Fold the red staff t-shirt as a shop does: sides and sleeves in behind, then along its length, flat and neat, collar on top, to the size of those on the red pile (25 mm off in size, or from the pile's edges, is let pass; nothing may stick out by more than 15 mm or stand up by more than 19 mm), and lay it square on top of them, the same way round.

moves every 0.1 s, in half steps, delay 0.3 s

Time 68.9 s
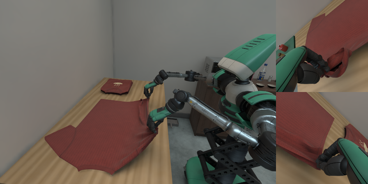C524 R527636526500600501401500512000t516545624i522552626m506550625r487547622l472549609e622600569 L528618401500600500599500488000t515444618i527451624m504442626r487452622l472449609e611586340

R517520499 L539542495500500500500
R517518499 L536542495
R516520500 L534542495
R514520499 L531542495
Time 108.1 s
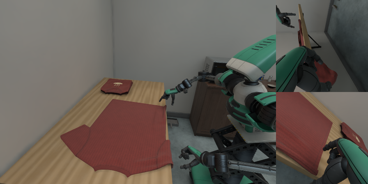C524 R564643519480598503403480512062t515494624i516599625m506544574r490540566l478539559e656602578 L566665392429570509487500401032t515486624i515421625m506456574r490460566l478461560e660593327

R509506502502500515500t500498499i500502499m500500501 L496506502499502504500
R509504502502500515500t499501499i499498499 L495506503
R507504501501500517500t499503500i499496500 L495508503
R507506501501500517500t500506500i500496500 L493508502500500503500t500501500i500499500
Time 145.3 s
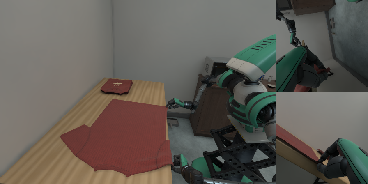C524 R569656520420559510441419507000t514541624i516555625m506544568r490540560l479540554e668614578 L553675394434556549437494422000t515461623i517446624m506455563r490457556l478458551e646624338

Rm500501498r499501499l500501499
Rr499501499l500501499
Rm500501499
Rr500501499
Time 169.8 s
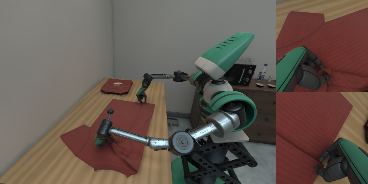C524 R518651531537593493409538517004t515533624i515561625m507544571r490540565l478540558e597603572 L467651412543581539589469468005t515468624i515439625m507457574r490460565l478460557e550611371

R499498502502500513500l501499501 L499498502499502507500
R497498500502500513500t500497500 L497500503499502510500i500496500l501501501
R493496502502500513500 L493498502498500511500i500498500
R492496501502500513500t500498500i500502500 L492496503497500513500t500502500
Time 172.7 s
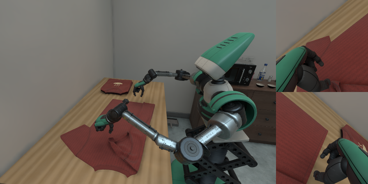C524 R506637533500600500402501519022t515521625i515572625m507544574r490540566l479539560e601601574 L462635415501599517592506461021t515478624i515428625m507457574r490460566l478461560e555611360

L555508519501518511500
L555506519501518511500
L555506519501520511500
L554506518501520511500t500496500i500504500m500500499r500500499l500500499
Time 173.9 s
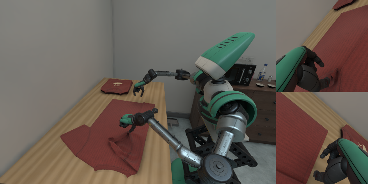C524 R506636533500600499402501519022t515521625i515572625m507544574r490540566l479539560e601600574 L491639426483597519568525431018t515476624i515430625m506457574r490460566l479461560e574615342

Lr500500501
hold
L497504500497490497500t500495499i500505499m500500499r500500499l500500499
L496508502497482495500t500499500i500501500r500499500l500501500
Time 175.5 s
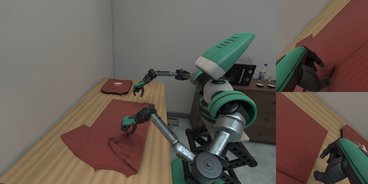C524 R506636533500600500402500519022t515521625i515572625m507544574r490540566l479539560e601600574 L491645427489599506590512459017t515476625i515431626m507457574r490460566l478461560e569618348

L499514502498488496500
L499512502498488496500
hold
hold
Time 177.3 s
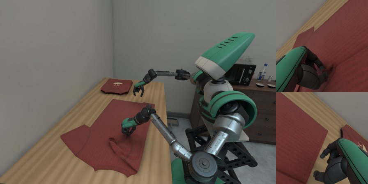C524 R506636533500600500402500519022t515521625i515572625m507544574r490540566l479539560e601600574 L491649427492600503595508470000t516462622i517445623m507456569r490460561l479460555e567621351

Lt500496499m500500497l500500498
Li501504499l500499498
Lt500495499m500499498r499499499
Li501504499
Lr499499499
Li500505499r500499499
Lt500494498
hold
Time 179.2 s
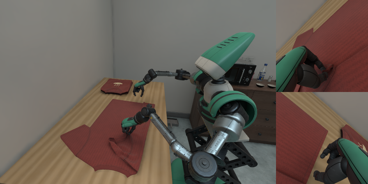C524 R506636533500600500402500519022t515521625i515572625m507544574r490540566l479539560e601600574 L490648427492600503594508467000t516461623i517447624m507455563r490457556l478459551e567620351

L494494513495524493500
L492496515495526493500
L491498516497526492500
L490498518497528492500
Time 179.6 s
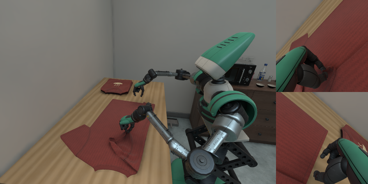C524 R506636533500600500402500519022t515521625i515572625m507544574r490540566l479539560e601600574 L489646429496600502588504453000t516461623i517447624m507455563r490457556l478459551e564619353

L490498521494528492500
L490500521492528493500
L490500518492526493500
L491504516491524492500
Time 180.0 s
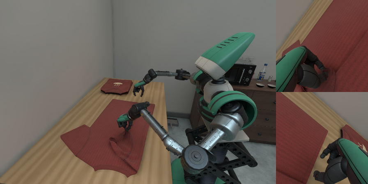C524 R506636533500600500402500519022t515521625i515572625m507544574r490540566l479539560e601600574 L487646433502600499578497437000t516461623i517447624m507455563r490457556l478459551e560618358

L490506518492524493500
L490512518491522495500
L492514515491520495500
L492514512493518496500
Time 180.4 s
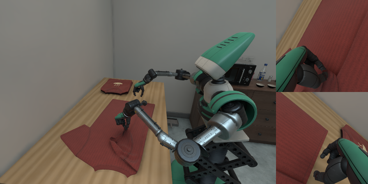C524 R506636533500600500402500519022t515521625i515572625m507544574r490540566l479539560e601600574 L486646436507599492565489425000t516461623i517447624m507455563r490457556l478459551e555616365

L492516512494518498500
L494514510495514496500
L495506506498508499500
L497502503503502503500e498496496
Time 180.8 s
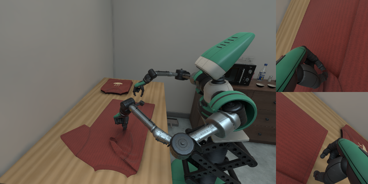C524 R506636533500600500402500519022t515521625i515572625m507544574r490540566l479539560e601600574 L484649439509598485552482417000t516461623i517447624m507455563r490457556l478459551e551615371

L499498502507500504500t500496499i500503499m500500502r500501502l500500501
L499498502507500504500t500502500i500497500m500501504r500504504l500501503
L497498503506500502500t500506501i499492501m499501509r500502508l500501505
L499500504506500502500m499501506r500501507l500501504
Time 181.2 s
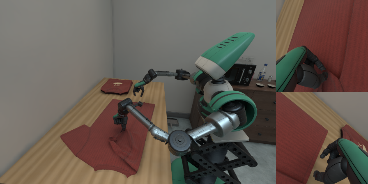C524 R506637533500600500402501519022t515521625i515572625m507544574r490540566l479539560e601600574 L482651441509598483546481413000t516461623i517447624m507455563r490457556l478459551e550614374

L500500503506500502500t500508501i499492501r500500505
L500498503507500504500t499504501m500500502l500500502
L499498502507500504500t499506500i499495500m500500502r500500502
L497496503507500504500t500502500i500497500m500500502l500500502
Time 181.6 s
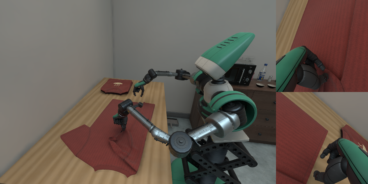C524 R506636533500600500402500519022t515521625i515572625m507544574r490540566l479539560e601600575 L482651441507599487547486413002t515466624i516440625m506457570r490460563l478460556e550615373

L495492506506496502500t500504500i499496500m500500502
L493486508505494504500m500500502l501501502
L492480509506492505500t500503500
L492480509507492504500t500502500i500498500
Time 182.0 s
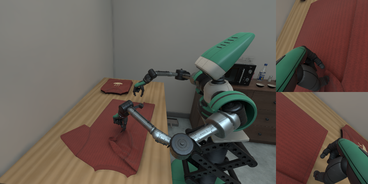C524 R506636533500600500402500519022t515521625i515572625m507544574r490540566l479539560e601600575 L482651442504600492547491412011t515472624i515435625m506456572r490460566l478460558e552616371

L491480511507492504500t500502500i500498500
L491480508507490504500
L492480491505484504500
L492480472502480501500t500501500i500499500
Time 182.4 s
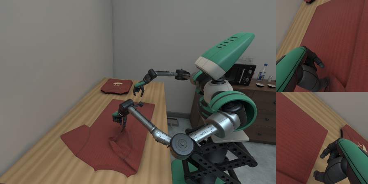C524 R506636533500600500402500519022t515521625i515572625m507544574r490540566l479539560e601600575 L480648444502600497551496414015t515474624i515433625m506456574r490460566l479461559e552616371

L493478462500476500500
L495478461500476500500i500499500
L495478461500476500500
L493478462500476500500
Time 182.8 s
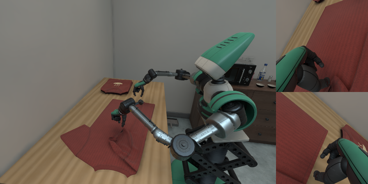C524 R506637533500600499402501519022t515521625i515572625m507544574r490540566l479539560e601600575 L478644442500600500560500420017t515475624i515431625m506456574r490460566l479461559e552616369

L493478462500474500500
L495480464498476499500
L497486476498486499500
hold
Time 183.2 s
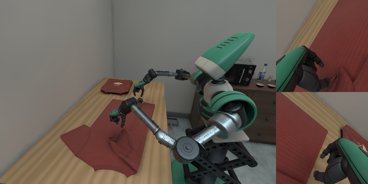C524 R506636533500600499402500519022t515521625i515572625m507544574r490540566l479539560e601600575 L477639435500600500573500431018t515476624i515430625m506456574r490460566l479461559e554614364

hold
hold
L497502495500492500500
L495504488500484500500
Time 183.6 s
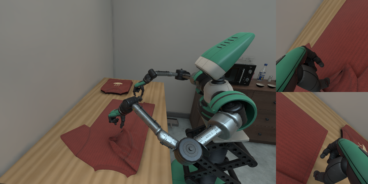C524 R506636533500600500402500519022t515521625i515572625m507544574r490540566l479539560e601600574 L476636429500600500580500440018t515476624i515430625m506456574r490460566l479461559e555613362

L495506482500480500500
L494508479500476500500t501499500
L491508476500472500500t501500500i500501500
L490508475499470502500i499500500
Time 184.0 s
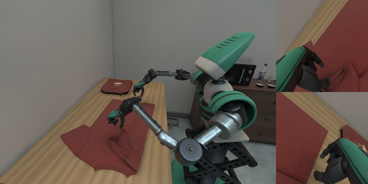C524 R506636533500600500402500519022t515521625i515572625m507544574r490540566l479539560e601600575 L475637428500600500584500446018t515476624i515430625m506456574r490460566l479461559e555613362

L488508474499470502500i500501500
L491508474500472500500i499500500
L491508476500472500500t500499500i500501500
L493508478500474500500
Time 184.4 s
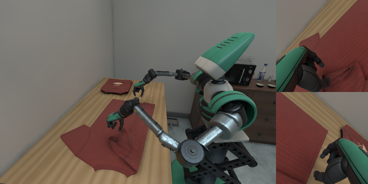C524 R506636533500600500402500519022t515521625i515572625m507544574r490540566l479539560e601600575 L473639423500600500593500463017t515476624i515430625m506456574r490460566l479461559e556614360

L493506481500478500500t500495499i501505499m500500499r500500499
L493504483500482500500t499500500i500501500m500500499
L495502490500488500500m500500501
Lm500500501
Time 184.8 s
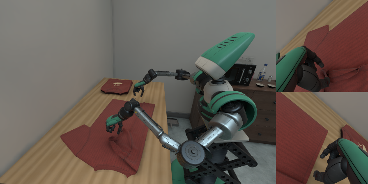C524 R506636533500600500402500519022t515521625i515572625m507544574r490540566l479539560e601600575 L472641418500600500598500481016t515475624i515431625m506456574r490460566l479461559e557615359

Lt500501500
hold
L502498501499502502500
L502498501499510502500
L500500500500518500500e502492491
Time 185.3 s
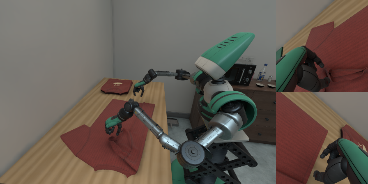C524 R506636533500600500402500519022t515521625i515572625m507544574r490540566l479539560e601600575 L471641416500600500599500488016t515475624i515432625m506457575r490460566l479461559e557615359

L500502500500526500500
L500502500500530500500t500499500i500501500
L502502501500534500500i500501500
L500500500500536500500i500501500
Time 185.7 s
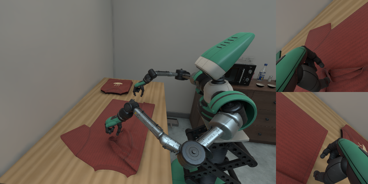C524 R506636533500600500402500519022t515521625i515572625m507544574r490540566l479539560e601600575 L471641417500600500598500480016t515475624i515432625m506457575r490460566l479461559e557614359

L499502502502538501500i499500500
L499502502503540500500i500499500
L500502503501544498500
L500500503500544500500i500501500
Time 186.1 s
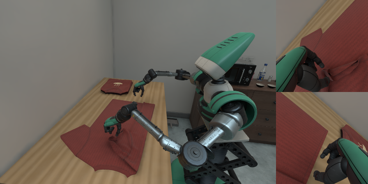C524 R506636533500600500402500519022t515521625i515572625m507544574r490540566l479539560e601600574 L471642417500600499590500457015t515474624i515432625m506457575r490460566l479461559e558614357

L500502503502544501500i500501500
L500502500502544501500
L500502500502544501500
L500502503500542500500
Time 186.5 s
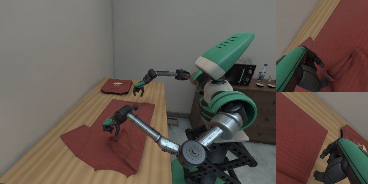C524 R506636533500600500402500519022t515521625i515572625m507544574r490540566l479539560e601600574 L470642417500600500573500432015t515474624i515432625m506457575r490460566l479461559e557613359

L499500502500540500500
L500500503500538500500i500501500
L500500500500536503500
L500500500500532503500
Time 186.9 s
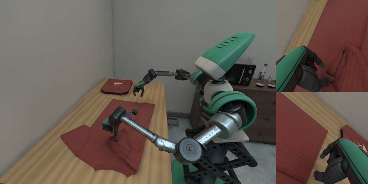C524 R506636533500600500402500519022t515521625i515572625m507544574r490540566l479539560e601600575 L470643418500600500549500413015t515474624i515432625m506457575r490460566l479461559e555613362

L500502500500528500500
L499502502498524499500
L500506503500516500500
L500508500500508500500
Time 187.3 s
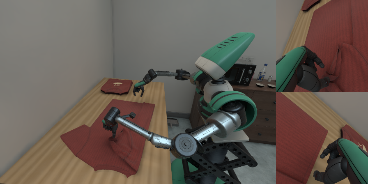C524 R506636533500600500402500519022t515521625i515572625m507544574r490540566l479539560e601600575 L470644418499600500527501404014t515474624i515433625m506457575r490460566l479461559e551611367

L501512498500504500500
L500512500500504500500
L500514500500504500500
L500512500500504500500
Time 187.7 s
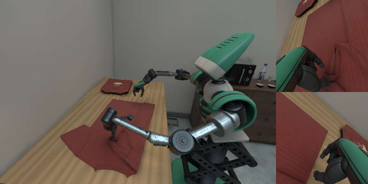C524 R506636533500600500402500519022t515521625i515572625m507544574r490540566l479539560e601600575 L470645418500600500517500401014t515474624i515433625m506457575r490460566l479461559e549610371

L500508500
L500502500500502500500
hold
Lt500498500i500502500
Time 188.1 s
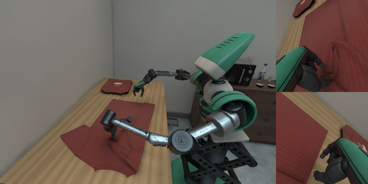C524 R506636533500600500402501519022t515521625i515572625m507544574r490540566l479539560e601600575 L470648418500600500514500401014t515474624i515433625m506457575r490460566l479461559e549611372

Lt500497499i500504499m500500499
Lt501493499i501508498m500500497r500500498l500500498
Lt501500500i500501500m500500499r500500501l500501500
Lt500497500i500503500r500500499l500500499
Lt499502501i499498501m500500502r500500501l500500501
